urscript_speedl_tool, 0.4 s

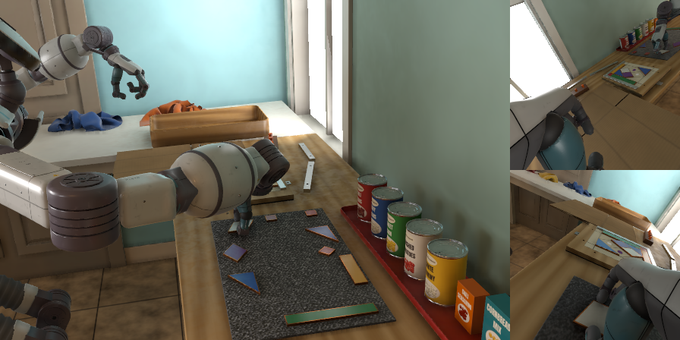R -76 630 1260, -18 98 -1, -15 -1 99, 25, tips 24 27 134, 25 89 135, 9 54 85. L -467 420 1894, -3 98 -17, -99 0 17, 19, tips 25 -31 133, 25 -86 135, 9 -54 93. Camera 641, -2 35 94, 100 6 0

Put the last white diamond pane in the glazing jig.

speedl(in_tool([0.025, 0.127, -0.078, -0.05, -0.01, 0.26]), a=5) # right
rq_move(234) # right
set_thumb([0.000, 0.000, 0.000]) # right
set_index([0.000, 0.000, 0.000]) # right
set_middle([0.000, 0.000, -0.012]) # right
speedl(in_tool([0.000, 0.000, 0.000, 0.00, 0.00, 0.00]), a=5) # left
rq_move(215) # left
set_thumb([0.000, 0.000, 0.000]) # left
set_index([0.000, 0.000, 0.000]) # left
set_middle([0.000, 0.000, 0.000]) # left
